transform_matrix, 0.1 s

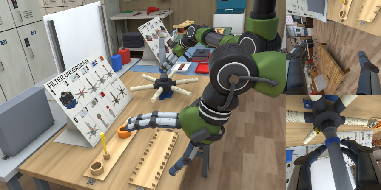R 447 -502 153, 67 27 -69, -21 96 17, 35, tips 0 -27 146, 12 26 147, -12 25 147. L 355 224 246, 83 1 -56, -56 0 -83, 126, tips 0 75 145, 12 -74 147, -12 -74 147. Base. Camera 257 630 590, 24 -86 -45, -97 -22 -10
right matrix: -0.709 -0.210 0.673 0.447 -0.033 0.964 0.265 -0.502 -0.704 0.166 -0.690 0.153; gripper: 0.035; thumb: 0.000 -0.027 0.146; index: 0.012 0.026 0.147; middle: -0.012 0.025 0.147
left matrix: 0.005 -0.559 0.829 0.355 -1.000 0.000 0.006 0.224 -0.003 -0.829 -0.559 0.246; gripper: 0.126; thumb: 0.000 0.075 0.145; index: 0.012 -0.074 0.147; middle: -0.012 -0.074 0.147
base: 0.000 0.000 0.000

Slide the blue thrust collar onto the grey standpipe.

right matrix: -0.710 -0.207 0.673 0.447 -0.033 0.965 0.262 -0.503 -0.704 0.164 -0.691 0.132; gripper: 0.032; thumb: 0.000 -0.025 0.146; index: 0.012 0.023 0.146
left matrix: 0.005 -0.559 0.829 0.356 -1.000 -0.001 0.006 0.224 -0.003 -0.829 -0.559 0.246
